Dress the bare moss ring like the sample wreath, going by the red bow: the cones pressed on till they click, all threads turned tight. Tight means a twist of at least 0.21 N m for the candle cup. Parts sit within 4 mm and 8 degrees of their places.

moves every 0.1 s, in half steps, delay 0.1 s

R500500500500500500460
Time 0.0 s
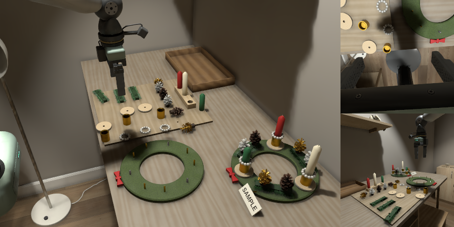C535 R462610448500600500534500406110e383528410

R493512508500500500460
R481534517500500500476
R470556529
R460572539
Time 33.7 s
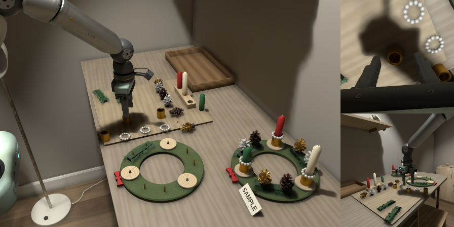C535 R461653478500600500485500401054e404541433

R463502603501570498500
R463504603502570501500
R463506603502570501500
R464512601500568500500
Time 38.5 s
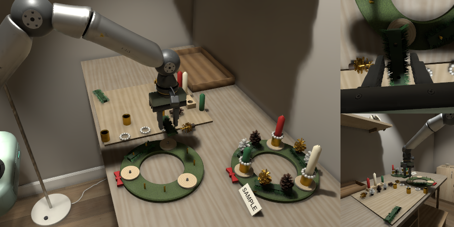C535 R501652449500600500406500465041e422554430

R560508421
R555512425
R542518445
R525522468
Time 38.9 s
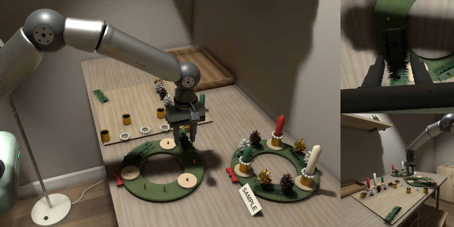C535 R514654432499600500406499466041e431561423

R511520488
R504516497
R500510500
hold
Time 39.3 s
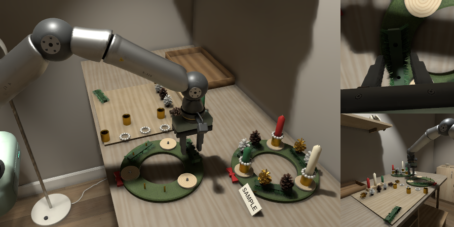C535 R517658427500600500406500466041e434565421

hold
hold
R501504498
R501506498500498500500
R500510500
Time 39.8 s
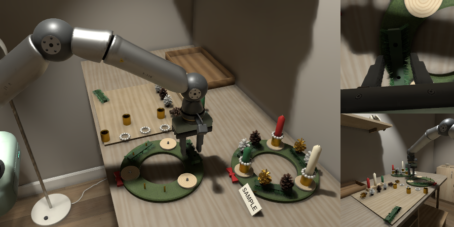C535 R517659427500600500406500466041e435565421

R498514499
R500518500
R500520500
R500520500
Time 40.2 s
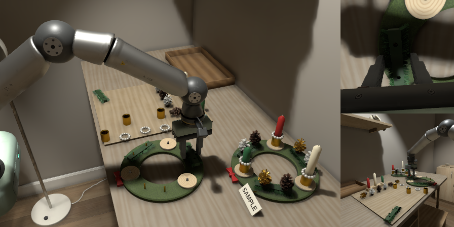C535 R517662427500600500406500465041e435566421

R500518500
hold
R500504500
hold
